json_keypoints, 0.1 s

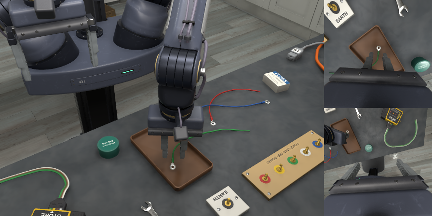R 424 -138 258, 0 0 -100, 0 -100 0, 110. L 521 51 39, 0 0 -100, -44 -90 0, 28. Camera 934 -165 567, -69 31 -65, 40 91 1
{"right": {"points": [424.1, -137.9, 378.2, 423.8, -72.8, 258.2, 423.7, -202.8, 258.2]}, "left": {"points": [521.3, 51.5, 159.0, 511.0, 29.9, 39.1, 531.8, 72.6, 39.0]}}

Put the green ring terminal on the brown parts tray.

{"right": {"points": [423.9, -138.0, 378.2, 423.8, -73.0, 258.2, 423.7, -203.0, 258.2]}, "left": {"points": [522.0, 51.2, 207.6, 511.6, 29.5, 87.7, 532.4, 72.2, 87.6]}}
